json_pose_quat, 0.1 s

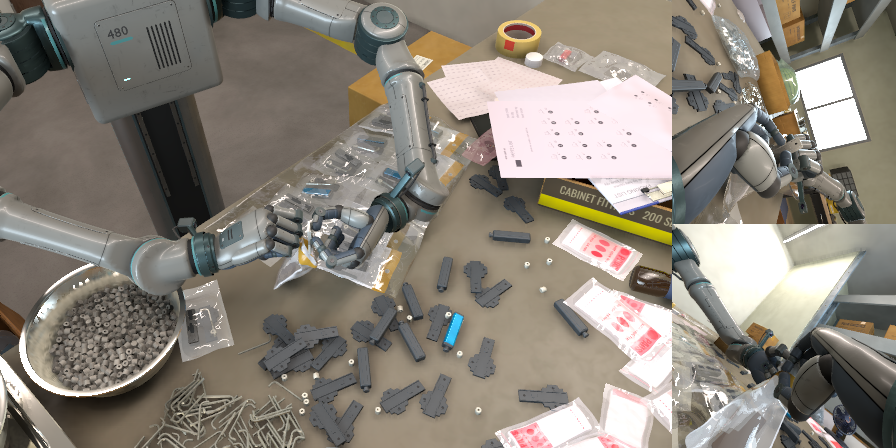R 580 81 881, 25 79 -57, 16 54 82, 0, tips 17 40 104, 20 51 102, 7 32 70, -8 29 64, -17 31 56. L 595 81 910, -39 -87 30, -85 47 24, 0, tips 18 -35 104, 19 -60 105, 7 -32 70, -8 -28 64, -17 -30 57. Camera 1129 -127 1562, -60 29 -74, 48 88 -5
{"right": {"position": [0.580, 0.081, 0.881], "rotation": [0.072, 0.132, 0.875, 0.459], "gripper": 0.000, "thumb": [0.017, 0.040, 0.104], "index": [0.020, 0.051, 0.102], "middle": [0.007, 0.032, 0.070], "ring": [-0.008, 0.029, 0.064], "little": [-0.017, 0.031, 0.056]}, "left": {"position": [0.595, 0.081, 0.910], "rotation": [0.728, 0.381, -0.452, 0.347], "gripper": 0.000, "thumb": [0.018, -0.035, 0.104], "index": [0.019, -0.060, 0.105], "middle": [0.007, -0.032, 0.070], "ring": [-0.008, -0.028, 0.064], "little": [-0.017, -0.030, 0.057]}}

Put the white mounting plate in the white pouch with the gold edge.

{"right": {"thumb": [0.020, 0.053, 0.096], "index": [0.023, 0.041, 0.094], "ring": [-0.009, 0.029, 0.062], "little": [-0.017, 0.031, 0.057]}, "left": {"position": [0.598, 0.081, 0.925], "rotation": [0.722, 0.384, -0.460, 0.346], "gripper": 0.001, "thumb": [0.018, -0.039, 0.101], "index": [0.020, -0.054, 0.101], "middle": [0.007, -0.032, 0.071], "ring": [-0.008, -0.029, 0.064], "little": [-0.016, -0.031, 0.057]}}
